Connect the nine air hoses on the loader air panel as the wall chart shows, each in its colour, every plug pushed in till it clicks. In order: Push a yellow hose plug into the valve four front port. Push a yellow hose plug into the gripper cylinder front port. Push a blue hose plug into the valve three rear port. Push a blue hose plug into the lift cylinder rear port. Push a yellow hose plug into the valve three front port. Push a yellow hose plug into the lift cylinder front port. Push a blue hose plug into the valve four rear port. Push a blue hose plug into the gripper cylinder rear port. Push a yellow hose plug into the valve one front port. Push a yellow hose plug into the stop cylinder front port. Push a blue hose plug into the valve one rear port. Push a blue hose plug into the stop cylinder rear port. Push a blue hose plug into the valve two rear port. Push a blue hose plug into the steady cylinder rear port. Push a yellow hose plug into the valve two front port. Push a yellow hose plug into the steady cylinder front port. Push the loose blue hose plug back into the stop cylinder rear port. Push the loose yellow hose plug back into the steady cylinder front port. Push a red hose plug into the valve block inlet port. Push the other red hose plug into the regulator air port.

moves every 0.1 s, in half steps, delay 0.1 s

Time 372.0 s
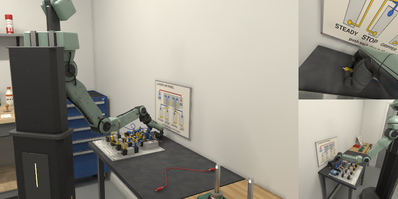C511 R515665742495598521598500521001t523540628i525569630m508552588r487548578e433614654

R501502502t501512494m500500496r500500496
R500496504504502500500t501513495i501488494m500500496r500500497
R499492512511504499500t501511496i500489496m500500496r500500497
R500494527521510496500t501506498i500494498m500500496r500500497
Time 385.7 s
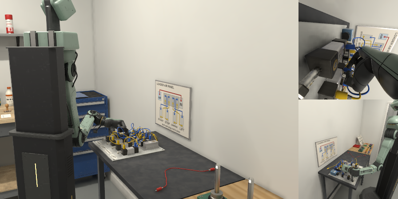C511 R463649708557551436579489561000t519542628i525567632m508554576r486552567e398628640

hold
R500500500500500500500
hold
hold
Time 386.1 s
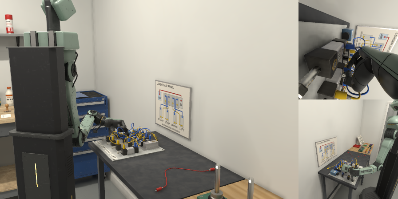C511 R463649708557552436578489561000t520542629i525567632m508554576r486552567e398628639

hold
R500500500500500500500
hold
hold
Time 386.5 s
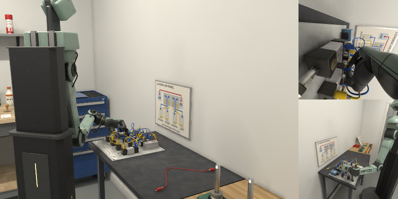C511 R463649708557553437578489561000t520542629i525567632m508554576r486552567e398628639

Rt504521489
Rt504520489i504480487
Rt502510495i502490494
Rt501500500i500499500
Rt500499500i500501500
Rt500499500
Rt500499500i500501500
Rt500498500i500501500
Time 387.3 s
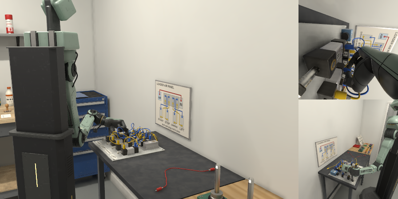C511 R463649708557553437578489561003t520540629i525569632m508554576r486552567e398628639

Rt500494500i499506499m500500501r500499501
Rt501490501i498512498m500499506r500498506
Rt502493500i498511498m500498509r500497508
Rt502498500i499505499m500498509r500497508
Rt501502499m500500507r500499506
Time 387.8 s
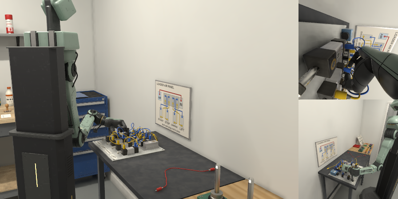C511 R463649708557553436579489561016t521531629i523580630m508553583r487549574e398628639

Ri500498500m500500505r500500504
Rt500502500
hold
Rr500500501
